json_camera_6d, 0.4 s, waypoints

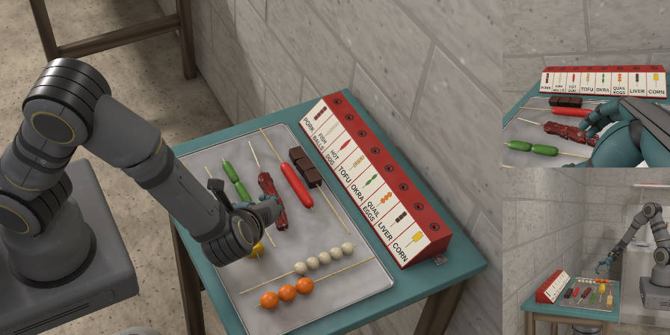R -4 66 1215, -35 -9 93, 93 -12 34, 43, tips 13 11 105, 20 67 105, 5 67 105. Base. Camera 1099, 0 -64 -77
{"arm": {"position": [-0.004, 0.066, 1.215], "rotation": [-0.080, -0.989, -0.126, 0.933, -0.119, 0.341], "gripper": 0.043, "thumb": [0.013, 0.011, 0.105], "index": [0.020, 0.067, 0.105], "middle": [0.005, 0.067, 0.105]}, "base": [0.000, 0.000, 0.000]}

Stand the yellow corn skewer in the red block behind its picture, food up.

{"arm": {"position": [-0.008, 0.122, 1.283], "rotation": [-0.323, -0.940, -0.111, 0.895, -0.342, 0.288], "gripper": 0.043, "thumb": [0.013, 0.011, 0.105], "index": [0.020, 0.067, 0.105], "middle": [0.005, 0.067, 0.105]}, "base": [0.000, 0.000, 0.000]}
